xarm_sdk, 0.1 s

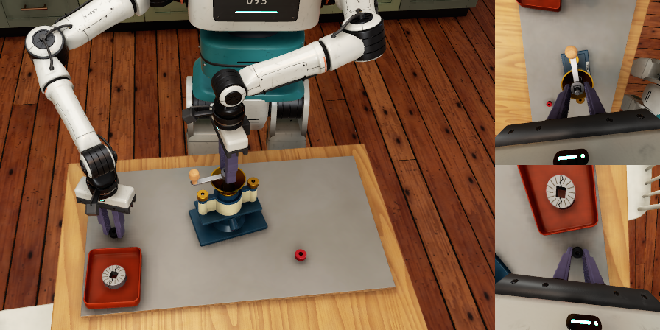R 485 -356 34, 0 0 -100, -28 -96 0, 25. L 445 -71 210, 0 0 -100, -96 -30 0, 34. Base. Camera 1342 -95 1254, -66 5 -75, 4 100 3
right.set_servo_cartesian([484.7, -356.0, 34.5, 179.8, -0.1, -16.3])
right.set_gripper_position(167)
left.set_servo_cartesian([444.8, -71.3, 209.6, 179.9, 0.0, -72.8])
left.set_gripper_position(223)
base.move(0.0, 0.0, 0.0)

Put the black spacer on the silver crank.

right.set_servo_cartesian([484.7, -356.0, 50.5, 179.8, -0.2, -16.4])
right.set_gripper_position(0)
left.set_servo_cartesian([444.7, -71.1, 209.0, 179.9, 0.0, -72.8])
left.set_gripper_position(156)
